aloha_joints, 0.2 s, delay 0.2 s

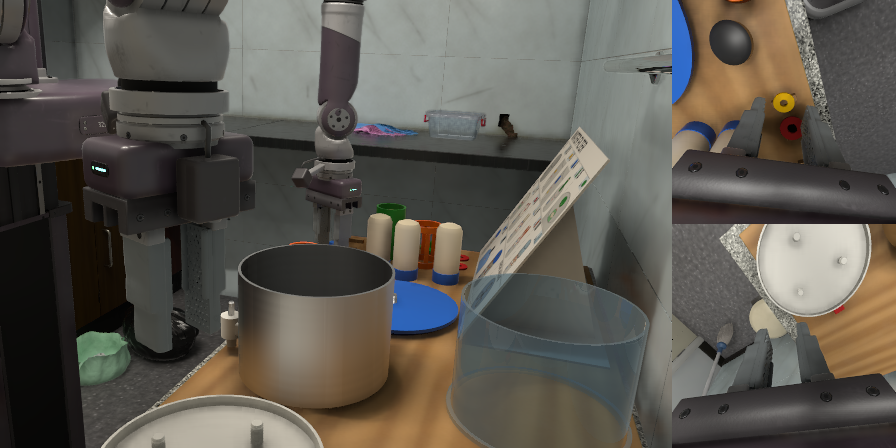R joints 28 35 17 93 0 34 -5, 434 -388 203, 0 0 -100, 39 92 0, 28. L joints 13 37 43 101 10 -1 37, 342 252 60, 0 0 -100, -86 51 0, 41. Torso joints 800. Base. Camera 636 -704 375, -28 92 -27, 95 30 4
[0.222, 0.642, 0.744, 1.770, 0.176, -0.012, 0.638, 0.44, 0.490, 0.616, 0.302, 1.621, 0.000, 0.596, -0.089, 0.30, 0.800, 0.000, 0.000, 0.000]

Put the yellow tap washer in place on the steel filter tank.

[0.224, 0.661, 0.743, 1.761, 0.172, -0.021, 0.632, 0.40, 0.490, 0.617, 0.302, 1.621, 0.000, 0.597, -0.088, 0.30, 0.800, 0.000, 0.000, 0.000]
